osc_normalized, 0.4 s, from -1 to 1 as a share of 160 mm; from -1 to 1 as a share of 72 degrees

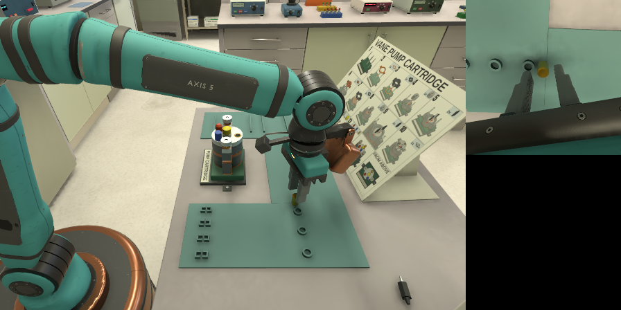R 745 24 45, 0 0 -100, -26 97 0, 30. Camera 609 -406 496, -1 78 -63, 100 0 -1

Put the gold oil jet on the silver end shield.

[0.001, 0.003, -0.056, 0.000, 0.000, 0.000, 0.45]
